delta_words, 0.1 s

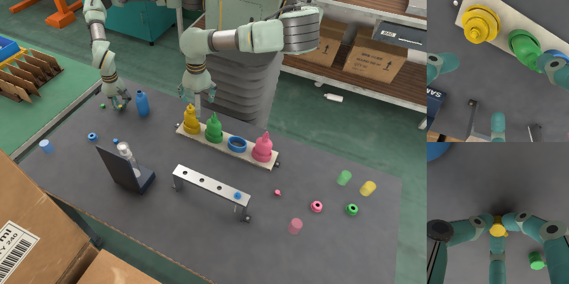R -392 842 857, 0 100 0, -98 0 -22, 11, tips 0 -13 145, 11 7 145, -12 6 145. L -44 666 691, 0 100 0, 84 0 54, 90, tips 0 53 147, 47 -27 146, -46 -26 146. Base. Camera 861, 1 79 62, 100 -1 0

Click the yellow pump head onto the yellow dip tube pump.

R right 1 up 28 near 1 cw 1 open 15t500527481i467480470m533481470 L right 49 down 4 near 63 ccw 10 open 1t500500500i500500500m500500500 B500500500
